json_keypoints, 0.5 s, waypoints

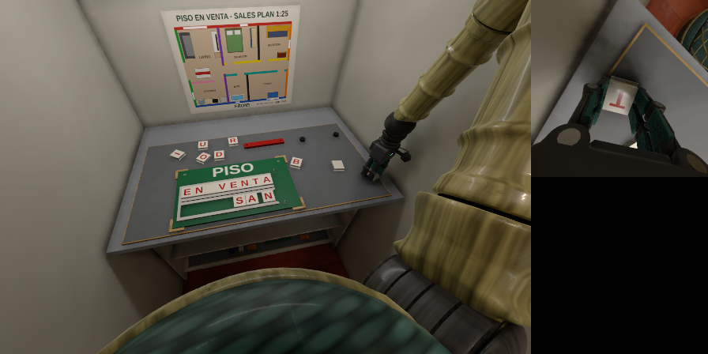R 460 -673 37, 0 0 -100, -13 99 0, 44. Head -25 48. Camera 122 -35 648, 61 -28 -74, -42 -91 0
{"arm": {"points": [459.5, -673.3, 157.1, 463.9, -704.4, 37.0, 455.8, -641.3, 37.2]}, "head": [-0.436, 0.839]}

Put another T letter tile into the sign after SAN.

{"arm": {"points": [471.6, -623.7, 197.1, 475.5, -652.9, 77.0, 468.4, -593.7, 77.2]}, "head": [-0.428, 0.835]}
